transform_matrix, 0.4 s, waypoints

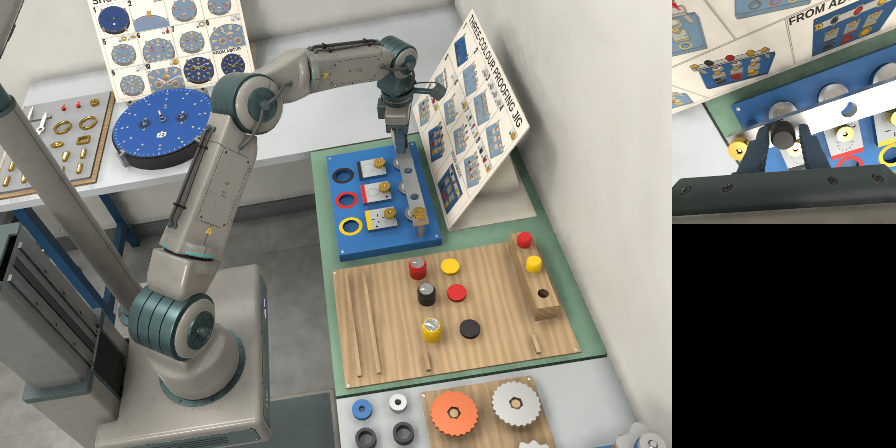R 516 457 95, 0 0 -100, -26 -97 0, 34. Base. Camera 400 -576 1037, -4 66 -75, 99 -10 -14
matrix: 0.966 -0.259 -0.004 0.516 -0.259 -0.966 0.003 0.457 -0.005 -0.002 -1.000 0.095; gripper: 0.034
base: 0.000 0.000 0.000

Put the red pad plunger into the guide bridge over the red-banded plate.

matrix: 0.966 -0.258 -0.005 0.528 -0.258 -0.966 0.005 0.419 -0.006 -0.004 -1.000 0.138
